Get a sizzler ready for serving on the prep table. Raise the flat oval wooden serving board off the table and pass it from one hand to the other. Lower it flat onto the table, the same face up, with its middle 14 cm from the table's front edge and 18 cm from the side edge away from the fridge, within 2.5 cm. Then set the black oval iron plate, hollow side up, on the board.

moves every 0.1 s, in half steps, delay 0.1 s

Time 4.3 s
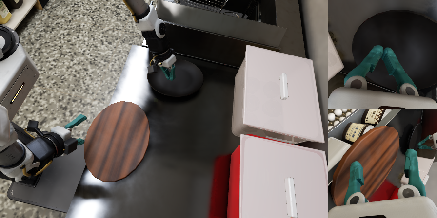C564 R452658306542563565516424563072e442547271 L525664362539587468433550555000e457556376

hold
R488502498514500503500 L500522500
R477504499529502508500 L500544500
R472508495537502510500 L501550498
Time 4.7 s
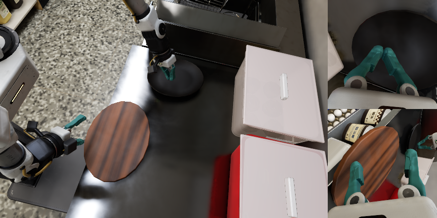C564 R451658306541561567517422561072e443549270 L525666362539587468433550555000e458558376

R472512490537500509500 L498538495
R471524486536502506500 L488520479
R472536484535506503500 L482504460
R481552483527516495500 L492498438
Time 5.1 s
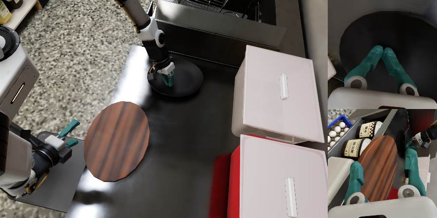C564 R446661304539545580523411539072e450563263 L524675361538587468433550555000e459565377

R491564484517526487500 L509498425
R498564487503530484500e496608488 L525498420
R504556489496530486500e491582495 L534500414
R503532492494520492500 L536500413
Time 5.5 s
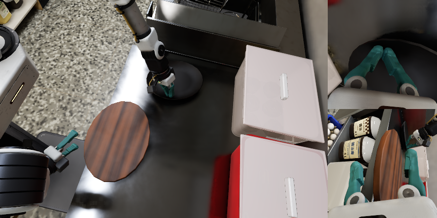C564 R444674302556531577520405523072e451591258 L527674345539587469433550555000e464565369

R499512496 L534500412
L530500413
L525500409
L518500409
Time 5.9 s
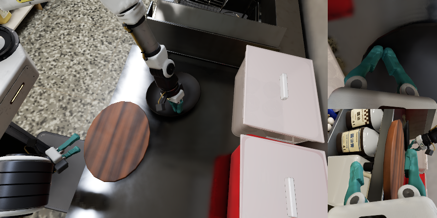C564 R444677301562531573519405524072e451593258 L533674330539587469433550555000e468566358

L515500408
L513500407
L513500407
L510500404
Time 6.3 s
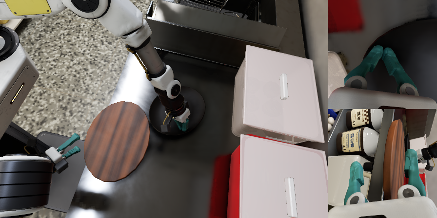C564 R444677301562531573519405524072e451593258 L537675310539587469433550555000e471568339

L509500406
L508498414
L508498422
L505498436
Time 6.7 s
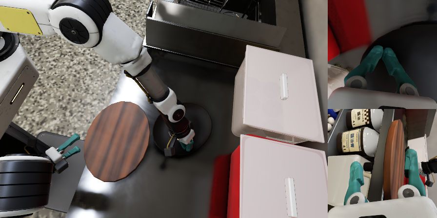C564 R444677301562531573520405524072e451593258 L539675295538587469433550555000e470570327

L504494451
L499476478
L497454501
L495438520
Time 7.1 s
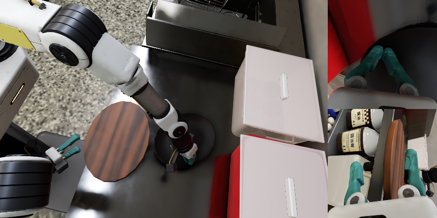C564 R445677301562531573520405524072e451593258 L540672285538587469433550555000e468569319

R497498501500502500500 L494432523
L495434521
L495444520
L498464512
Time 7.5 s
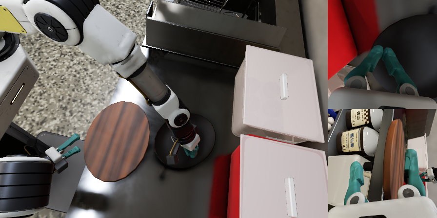C564 R444677301562531572520405524072e451593258 L539660289539586468433550555000e467559322

L498484506
hold
hold
hold
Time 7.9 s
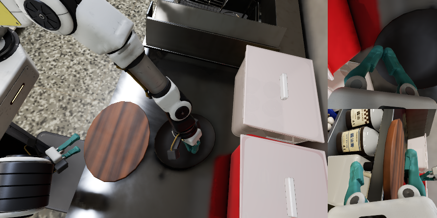C564 R444677301562531572520405524072e451593258 L539656290539587468433550555000e465555322

hold
L497498501
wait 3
R503498499503502497471 L484498516492486493540
R508498496507504492500 L468498531485474488540
R511498498510506491500 L455496544484468484540
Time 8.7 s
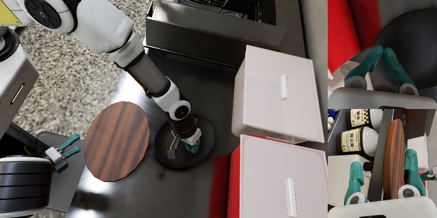C564 R445677301563530572519405523072e451594257 L539656291541585468432552552000e466555325

R511498498510506491500 L455490544485468482540
R511498498510508491500 L457484545484470478540
R510498495510508491500 L455484546484474473540
R510496495510506491500 L450486548483478469526
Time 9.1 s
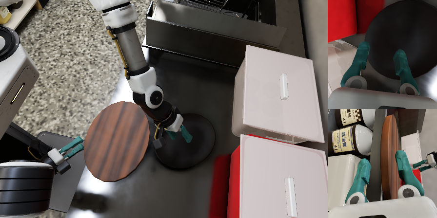C564 R448677300568520570513402515043e450599255 L528654302560574471431567528050e465561365

R510496497510506491500 L444488553484480467500
R510498497510506491500 L438488557484486465500
R510498495510506491500e491522482 L435488560485492463500
R508498494510506491500e492522474 L432490561484502461500
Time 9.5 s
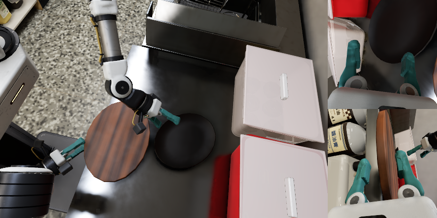C564 R450677300572511569508401508043e449601255 L519652312577558473443581514072e458570381

R510498495509506492500e493518477 L434492556486510461500
R510498495e496510486 L436492552487516464500
R510498497 L439492549488522468500
R508500496 L441496543489528471500e414514542
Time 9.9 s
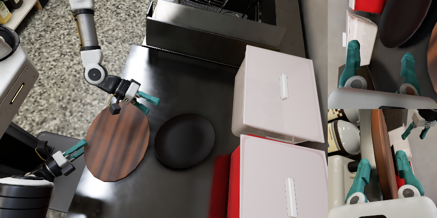C564 R452677299574504567503400503043e448605250 L505649326588530463470595506072e434582401

R505500498500500500460 L444498540490530473500e434506526
R503500497500500500460e500500500 L449500538489532477500e461494514
R501498498500500500460 L452502534488534479500
L454502531489536482500
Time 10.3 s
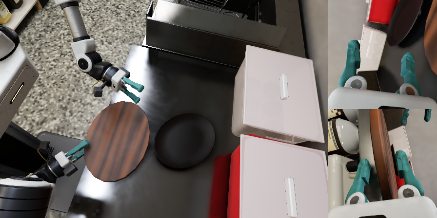C564 R454677298574504567503400503043e448604250 L495648333583513446487599503072e425582404

R498500499500500500460 L457502527489536482500
L459500528489538483500
R498496499 L457502527488538485500
R498482499 L459502526487538487500
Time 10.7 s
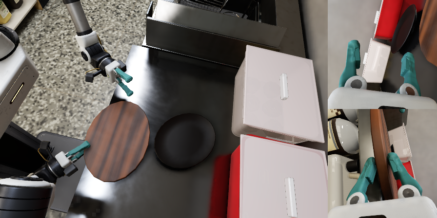C564 R454677298574504567503400503017e448604250 L487648340569498427500600497072e428579404

R499464502 L459502526487536487500
R501446504501500496500 L454504537491530490500e505514498
R502430505504500495500e512456472 L449506544495520496500e490510503
R510420508508498490500e509454467 L462506531498510499500
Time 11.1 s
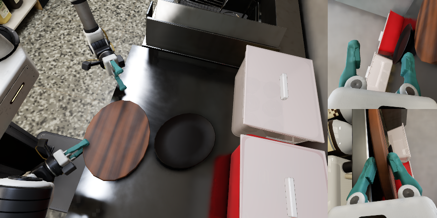C564 R454671299575505566504400503017e450599250 L479648347549486414507599488072e431581402

R520420509511496487500
R540432514514496484500
R556448515513498486500
R562462517512498485500
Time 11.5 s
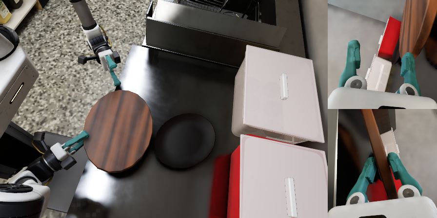C564 R460655302573495568497400496018e452586245 L475649351545485412507599486072e429581403

R558470516509498486500
R550478513508500490500
R540484507506500494500
R522490503504500495500
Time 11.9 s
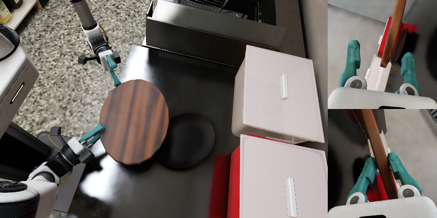C564 R471650305572488569491401492018e452583245 L475649351545485412507599486072e429581403

hold
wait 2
R498496499501500496500
L499498496500500500472
L507498473499498502500
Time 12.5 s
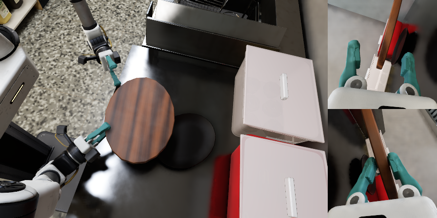C564 R474649306572486568490401491018e452583245 L475649351545485412507599487072e430581403

R499496497503500497500 L514500448499496504500
L519500439498494506500
R497498497501500496500 L522500442500494506500
L520498454501496504500e508508496
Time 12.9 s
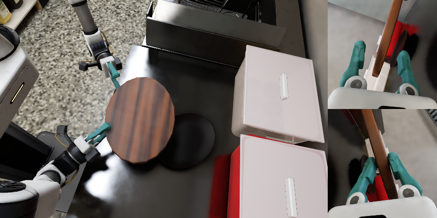C564 R474649305572486568490401490018e452583245 L478649343548485413505599485045e432582402

R498496499501500496500 L516498465501496503500
L508498482
R498496499
hold
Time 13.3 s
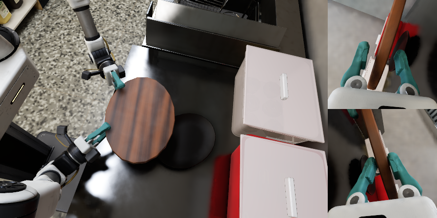C564 R474649305572486568490401490018e452583245 L481649335550486415503599486044e433584401

L498498499500500500460
L499498497500500500460
L497498497500500500460
hold
hold
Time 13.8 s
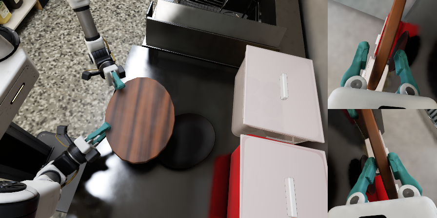C564 R474649305572486568490401490018e452583245 L482650335550486415503599486044e433584401

L498498499500500500468
hold
hold
R496498499500500500525
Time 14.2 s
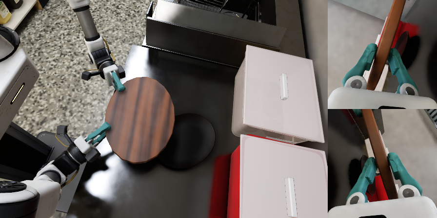C564 R474649306572485568490401490018e452583245 L481650335550486415502599486018e433584401

hold
hold
hold
hold
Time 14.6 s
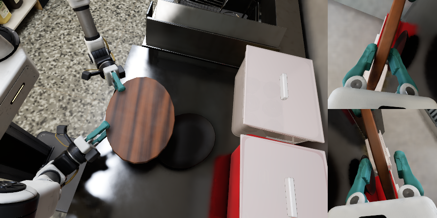C564 R474649306572486568490401490043e452583245 L481650335551488415501599487018e433583401

hold
R496498499498500499500
R484500499494500506500
R471502498487500513500 L497496501
R465502498482500517500 L492498518497496497500
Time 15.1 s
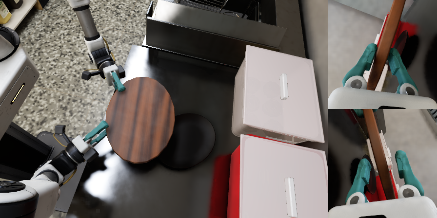C564 R472649306572490569493401493043e452582245 L482650335551488415502599487018e433583401

R466502499479500518500 L487502538499490496500
R480506497476492515500 L482506559499484496500
R498510495471484511500 L478506575499482496500e459506515
R511512491468482508500 L475508585498480495500e450508517
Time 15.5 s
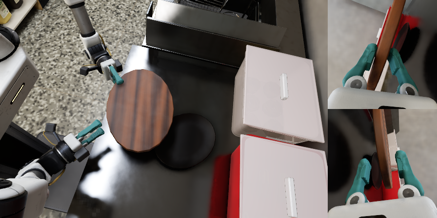C564 R467651305570509571504401509043e452575245 L479651345557487419504599487018e430583403

R514510490466484507500 L473510592498478493500
R517508489462490506500 L471512596500476494500
R517506487461494503500e486440529 L474514595500476494500
R518504485461502503500 L478526590500476494500
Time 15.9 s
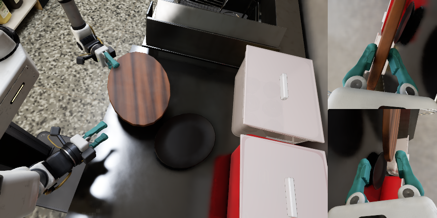C564 R471653303562531572507406534043e451563248 L474654365569486429509599489018e420584406

R517504487463508502500 L483542581499476496500e466552499
R517504487463514502500 L493558559499484497500e480568491
R517504487465518503500 L498568537499492497500e491578482
R517502487468524502500 L502564518
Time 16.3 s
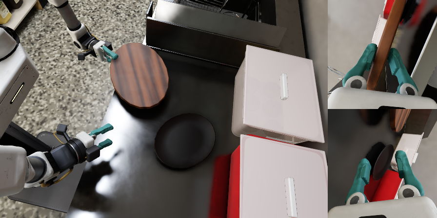C564 R475655300566551555512420559043e447551256 L471666381577484439512599490018e414597405

R515502486470526502500 L502554507
R513500486470528502500 L500540500
R513500486472530503500 L499530497499498497515
R513500487473532504500 L499516497
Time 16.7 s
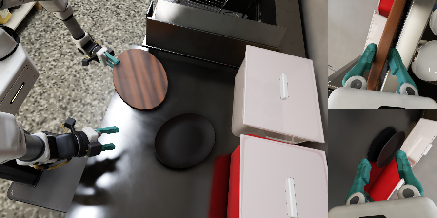C564 R479655298573562530526435571043e443546265 L472676382578483439513599490018e415608400

R513500487475532504500 L496504499502498501540
R513498487477534505500 L480500504506490508540
R516498484479532506500 L463498509508480513540
R544498471488520504500 L459488503511476517519
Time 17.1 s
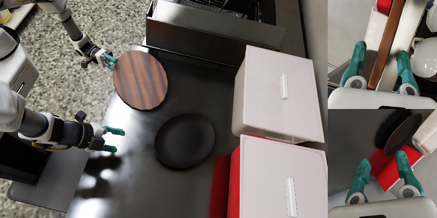C564 R482655296574567506543446573043e440545272 L469677382581487443510599493058e414607401

R577498454 L464476494511474518500e451436526
R597496440 L479466482511476518500
R596494436 L489458475509480516500
R588492439 L495454471
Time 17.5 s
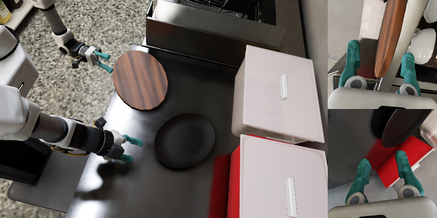C564 R500655285573568499548450572043e442546267 L463671380592504460497600502072e404591407

R576492444 L497458472501496503500
R563492452 L513472479
R550494458 L530488487e508496501
R530496474 L540496488e511506499
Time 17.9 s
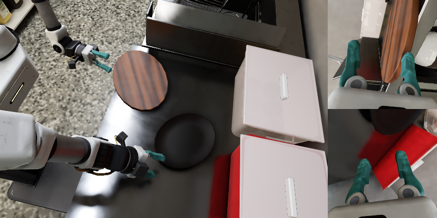C564 R513654276573568499548450572043e444547262 L465665376592505462495600502072e403586408

L540498488
L539498490
L539498490
L533498490
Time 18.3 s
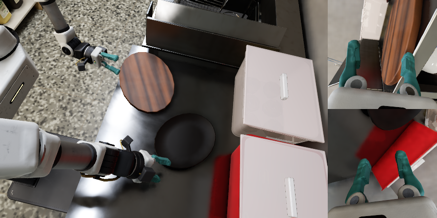C564 R515654274573568499548450572043e445548260 L475665374592505461495600502072e407587407

L526496492
L515496494
hold
L498498499
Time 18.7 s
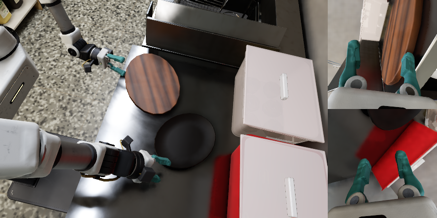C564 R515654274573568499548449572043e445548260 L479665373592505461495600502072e409588407

hold
hold
R496502494500500500476 L494466498507506504460
R494508492e501502498 L495436496513514506460e502416505
R494512492 L513428487520520511460e518404498
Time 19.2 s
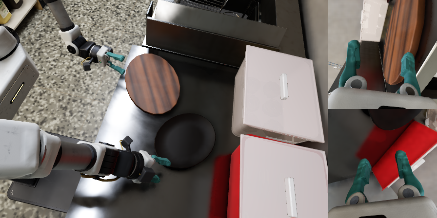C564 R515654273573568499548450572043e445548260 L478661373591508459494600505072e409585407

R496514494 L536442474523524512500e537410490
R499516497 L557466463525526515464e556432483
R502516501 L569490458525526515500
R502516505 L574504456526524515500
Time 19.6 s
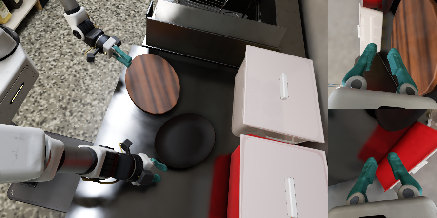C564 R515658273573568499548450572019e446551260 L487652367582524447487596523019e416567406

R502514507500502500500 L572506457527524514500
R502514507 L572506455526524515500
R502512505 L572506457526524515500e576478458
R502510507 L574508458526524515500e576480450
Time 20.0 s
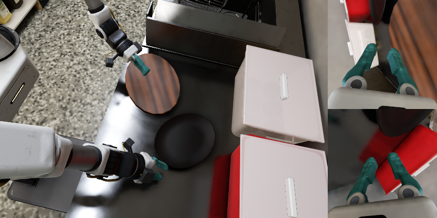C564 R516661274573568498548450572019e448554261 L503654358568542440483589543019e432562399

R502510507 L573508460526524515500e580482439
R504510508 L574506458526524515500e582484427
R504508506 L574506458526524515500e580486415
R502508505 L571506459526524515500e576494408
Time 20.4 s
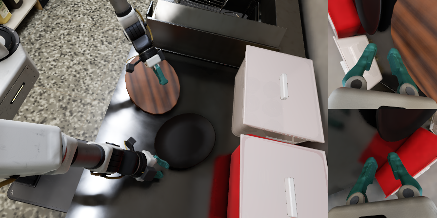C564 R517664276573568498548450572019e449558263 L521656349549562439484576563019e453558382

R500506506 L571506459527524514500
R502506507 L572510457527524514500
R502506507 L566518455526524515500
R501506504500502500500 L552530454526522515500
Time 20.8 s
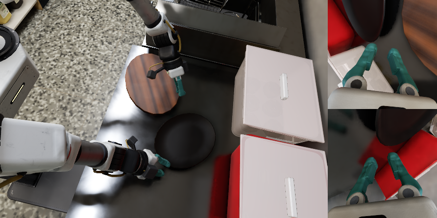C564 R518666277573568498548450572019e449559264 L534658341534575443489563577019e463559367

R501504504 L536540457523520512500
R501504504 L519542464516514508500
R501504504 L510536472509508503500
L501522484
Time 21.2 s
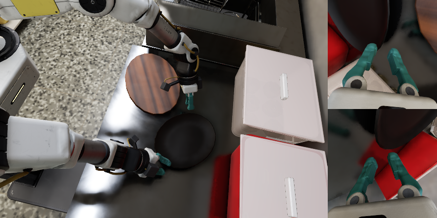C564 R519667279573568498549450571019e449561265 L542666333521585451495551586019e471570351

L498508495502500501500
hold
hold
hold
R504510508500498500500 L497510490
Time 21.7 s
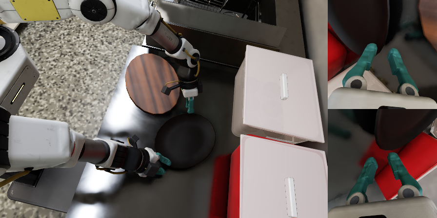C564 R519667279573568498549450571019e449561265 L542668331520585452495550586019e471573349

R511520517 L498522480501498498500
R514528522500498500500 L500528475
R512526521500498500500 L501524477
R509524516 L496522480
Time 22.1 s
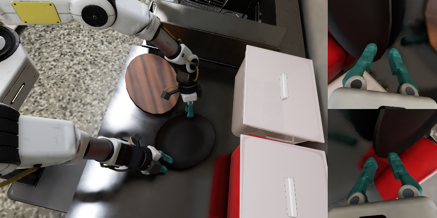C564 R521671282573568498548450572019e450566267 L542672328521585452494550586019e472576347

R506518513 L498516482
R500508506 L498508489
R499500502
hold
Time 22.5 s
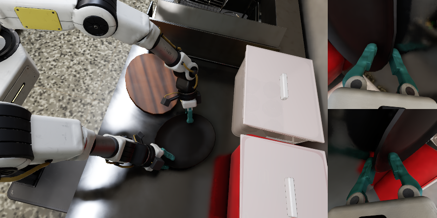C564 R523675285573568498548450572019e450571270 L543676325521585452494550586019e472580345

R496498499500500500481 L496498501500500500481
R496498499 Le499504504
L498498499
hold
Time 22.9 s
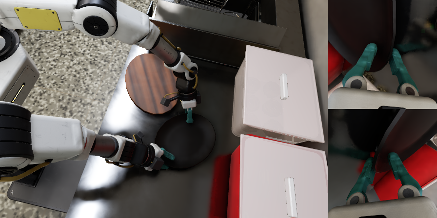C564 R523675285573568498548450572016e450571270 L542676325521585452494550586019e472580346

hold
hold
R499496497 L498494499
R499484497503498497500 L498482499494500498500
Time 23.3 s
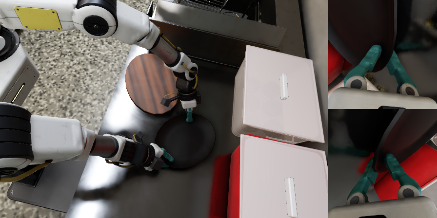C564 R523675285573568499548450572006e450571270 L542676325521585452494550586005e472580346

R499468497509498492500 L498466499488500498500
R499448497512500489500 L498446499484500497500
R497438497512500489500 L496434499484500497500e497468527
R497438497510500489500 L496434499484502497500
